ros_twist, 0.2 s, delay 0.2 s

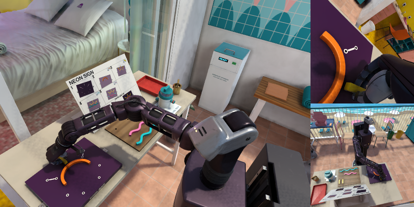R 638 -41 41, 13 -26 -96, 57 81 -14, 8, tips 9 20 105, 18 38 100, 4 45 104, -7 27 56, -16 28 53. Base. Camera 139 314 812, 21 -74 -64, -94 -33 8

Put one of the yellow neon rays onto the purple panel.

twist: {linear: {x: 0.008, y: 0.001, z: -0.001}, angular: {x: 0.00, y: 0.00, z: 0.00}}
gripper: {position: 0.000}
thumb: {thumb_x: 0.000, thumb_y: 0.000, thumb_z: 0.000}
index: {index_x: 0.000, index_y: 0.000, index_z: 0.000}
middle: {middle_x: 0.000, middle_y: 0.000, middle_z: 0.000}
ring: {ring_x: 0.000, ring_y: 0.000, ring_z: 0.000}
little: {little_x: 0.000, little_y: 0.000, little_z: 0.000}
cmd_vel: {linear: {x: 0.000, y: 0.000}, angular: {z: 0.00}}
